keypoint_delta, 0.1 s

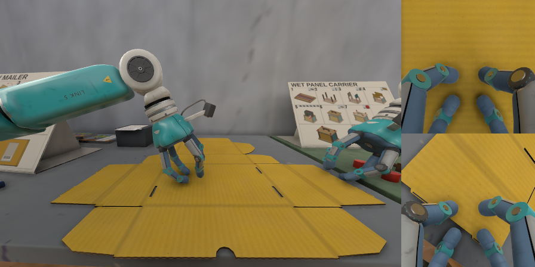R 304 139 270, -64 76 1, 1 0 100, 32, tips 0 -23 123, 23 0 123, 0 22 123, -20 0 122. L -19 141 270, 41 91 1, 65 -28 -71, 32, tips 0 23 123, 22 0 123, 0 -22 123, -22 0 123. Base. Head 0 12. Camera 162, 0 21 98, 100 0 0

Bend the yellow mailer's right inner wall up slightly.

R499503500500501503500501494t500500500i500500500m500500500r496500501 L500513499504498497498501504t500500500i500500500m500499500r499500500
